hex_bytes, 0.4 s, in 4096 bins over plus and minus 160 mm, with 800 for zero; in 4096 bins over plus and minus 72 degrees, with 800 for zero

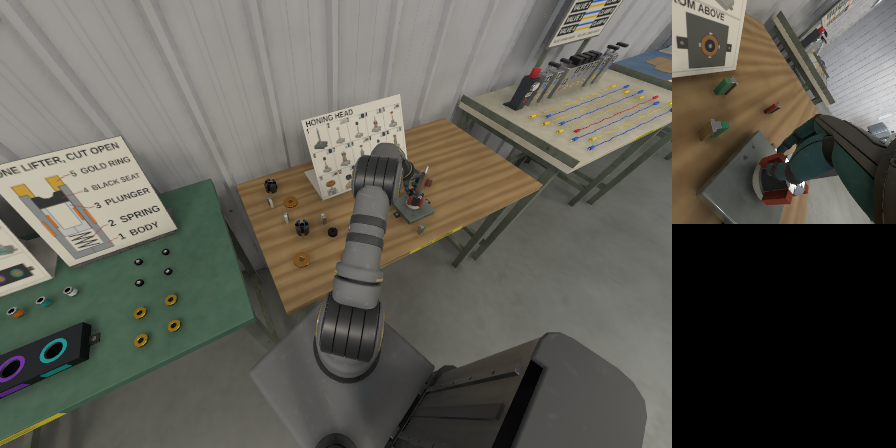R 279 655 657, 13 99 -8, 87 -7 49, 8, tips 13 26 105, 13 55 106, 5 37 58. Base. Camera 732, 0 80 61, 100 0 0

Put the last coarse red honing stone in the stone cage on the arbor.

8978206AC800800800CED7FF7FA7F48008008008007FF81E800800800
